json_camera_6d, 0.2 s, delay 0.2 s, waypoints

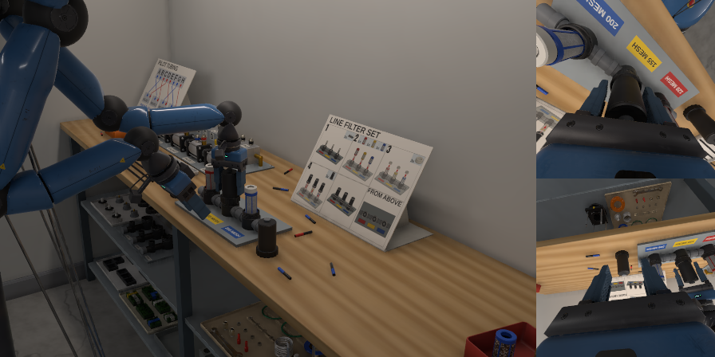R -169 71 1356, 46 65 60, -58 -29 76, 53. L -112 29 1672, 0 94 35, -91 -15 38, 60. Base. Camera 711, 0 -94 -35
{"right": {"position": [-0.169, 0.071, 1.356], "rotation": [-0.667, 0.702, -0.248, -0.585, -0.287, 0.759], "gripper": 0.053}, "left": {"position": [-0.112, 0.029, 1.672], "rotation": [-0.407, 0.323, -0.855, -0.913, -0.146, 0.380], "gripper": 0.060}, "base": [0.000, 0.000, 0.000]}

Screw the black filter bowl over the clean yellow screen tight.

{"right": {"position": [-0.168, 0.070, 1.356], "rotation": [-0.667, 0.702, -0.248, -0.585, -0.287, 0.759], "gripper": 0.053}, "left": {"position": [-0.112, 0.028, 1.672], "rotation": [0.516, 0.307, -0.800, -0.857, 0.179, -0.484], "gripper": 0.060}, "base": [0.000, 0.000, 0.000]}
